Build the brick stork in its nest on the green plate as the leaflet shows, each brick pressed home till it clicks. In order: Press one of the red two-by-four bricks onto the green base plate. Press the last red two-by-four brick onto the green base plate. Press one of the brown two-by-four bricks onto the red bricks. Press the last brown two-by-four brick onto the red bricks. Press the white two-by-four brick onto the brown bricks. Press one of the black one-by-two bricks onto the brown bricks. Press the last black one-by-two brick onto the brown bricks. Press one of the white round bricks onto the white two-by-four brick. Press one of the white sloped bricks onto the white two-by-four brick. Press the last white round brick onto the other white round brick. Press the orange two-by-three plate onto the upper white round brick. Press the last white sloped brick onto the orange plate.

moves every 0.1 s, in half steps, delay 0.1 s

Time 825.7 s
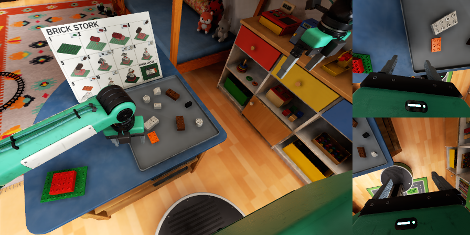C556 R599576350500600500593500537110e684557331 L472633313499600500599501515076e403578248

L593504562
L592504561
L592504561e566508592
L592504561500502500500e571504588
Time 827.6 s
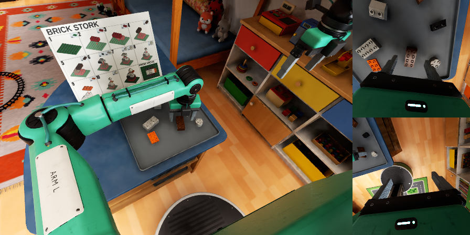C556 R599577350500600500593500537110e683557331 L516641344500600500599500512076e438585294

L499526495
L499528497
L501522498
L503514499
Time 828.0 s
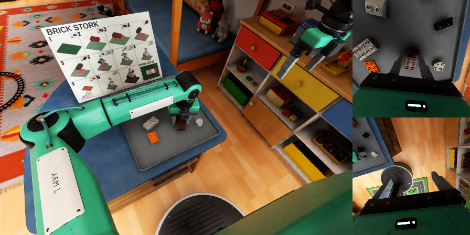C556 R599577350500600500593500537110e683557331 L515646343499600501599500513048e438588293

L503506499
hold
hold
L501500498500500500472
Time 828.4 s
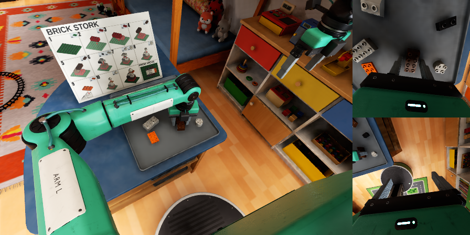C556 R599577350500600500593500537110e683557331 L515648343499600501599500513048e438589292

hold
L503498499
hold
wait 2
L501486498
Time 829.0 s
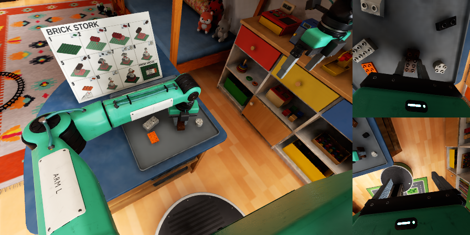C556 R599577350500600500593500537110e683557331 L515648343500600501599500513031e438589292

L498472496
L480454486e478472490
L459446471500498500500
L435454457
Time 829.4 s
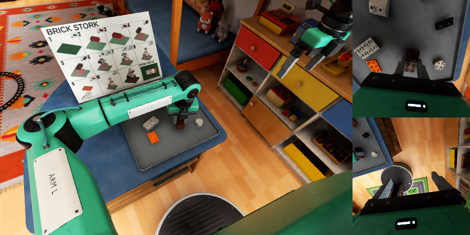C556 R599577351500600500593500537110e683557331 L513642342499600501599500513031e435586292

L419470445
L411482443499498502500
L409490442
L410494440e433490409
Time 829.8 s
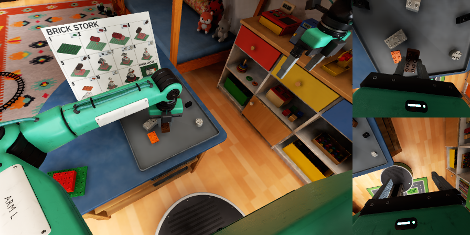C556 R598577350500600500593500537110e683557331 L496635331500600502599500514031e421582278

L410496440e439486406
L409496442e443490399
L409496442497498501500e450494396
L409496442e456492393
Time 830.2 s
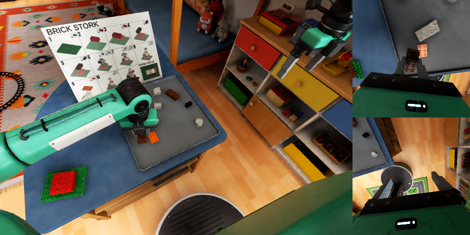C556 R599577350500600500593500537110e684557331 L476634318499600501599500515031e407579257

L409496442500498500500e464486391
L409496442
L410496440
L408496439499498502500
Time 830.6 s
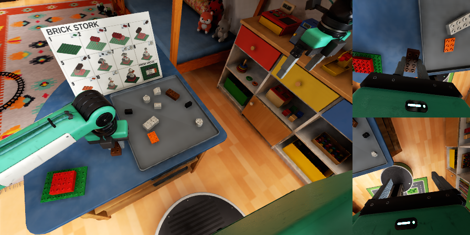C556 R599577350500600500593500537110e684557331 L456633306500600501599500516031e399576232

L409494442
L409496442
L410500440499498502500
L412504441
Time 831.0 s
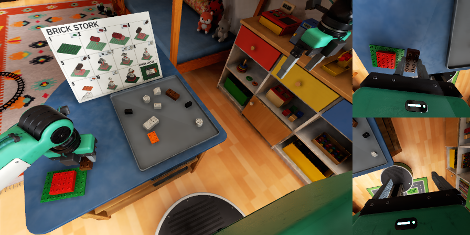C556 R599577350500600500593500537110e684557331 L435633293500600501599500517031e397573208

L416508446
L431518455500498500500
L452526467
L475526483
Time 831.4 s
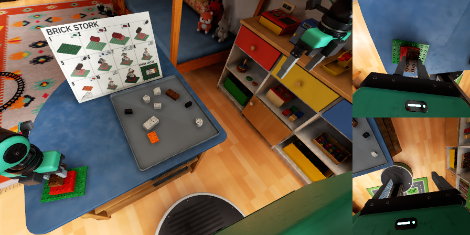C556 R599576350500600500593500537110e684557331 L418635282500600501598500518031e399571190

L494522494
hold
L503502499
hold
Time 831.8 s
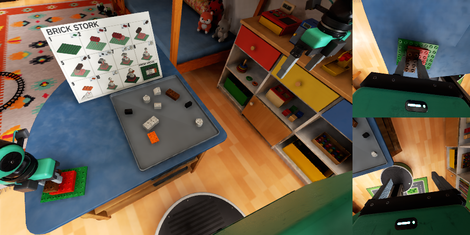C556 R599577350500600500593500537110e684557331 L414640279500600501598500518031e400571188

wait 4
L503504499499498502500
L504508498
L504506498
L502504497
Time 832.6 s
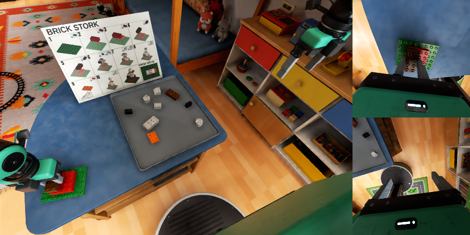C556 R599577350500600500593500537110e684557331 L414641279499600500598501519031e400571188

L501506498
L501508498
L503510499
L503518499
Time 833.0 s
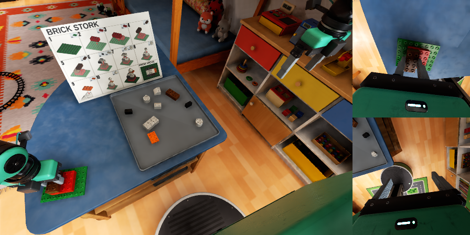C556 R599577350500600500593500537110e684557331 L414642279499600500598501519031e400571188

L503524499498500499500
L503526499
L503524499
L503522499
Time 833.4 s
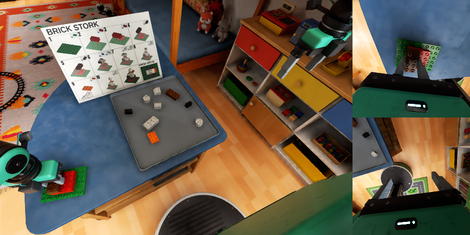C556 R599577350500600500593500537110e684557331 L414643279499600500598501519031e400571189

L501512498
L501502498
L503500499
hold
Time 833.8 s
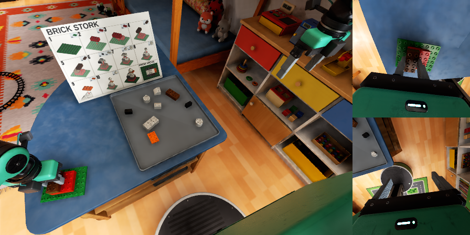C556 R599577350500600500593500537110e683557331 L414643279499600500598501519031e400571189

L504500498
hold
L504500498500500500514
L503500499500500500513
hold
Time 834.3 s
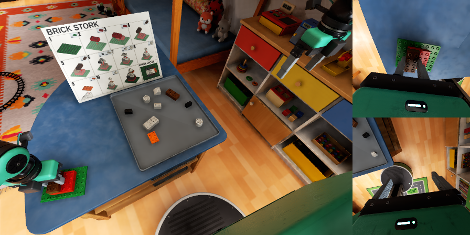C556 R599576350500600500593500537110e684557331 L414643279499600500598501519034e400571189

hold
hold
hold
L501486498500500500536
L504470500
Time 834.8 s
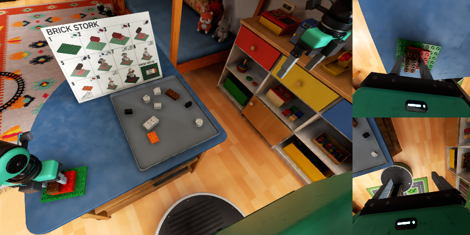C556 R599576350500600500593500537110e684557331 L414643279499600500598501519044e400571189

L515452514500502500500
L530440532500506500500e489498542
L549450554500512500500e484500570
L565468571500518500500
